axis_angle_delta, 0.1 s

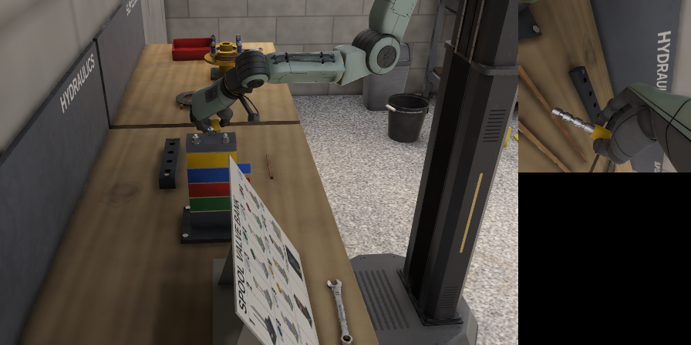R 609 11 158, -13 -66 -74, 99 -4 -13, 18, tips 20 37 148, 32 73 150, 8 74 149, -14 51 68. Base. Camera 600 1274 733, -8 -86 -50, -100 9 1

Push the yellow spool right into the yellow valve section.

position: -2.3 1.8 0.2; rotation: 0.57 0.09 -0.82 16.1; gripper: 0.3; thumb: 0.3 2.5 -0.8; index: -0.3 -1.4 -0.5; middle: -0.1 -1.0 -0.4; ring: 0.0 0.1 -0.1
base: 0.0 0.0 0.0
